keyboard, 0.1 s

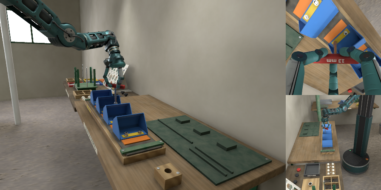R -134 198 932, 0 100 0, -65 0 76, 31, tips 0 -23 152, 21 12 152, -21 12 153. Base. Camera 1242, 1 26 97, 100 -4 0

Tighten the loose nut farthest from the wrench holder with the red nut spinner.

> w1 x21 thumb 0 -2 0 index -3 -2 0
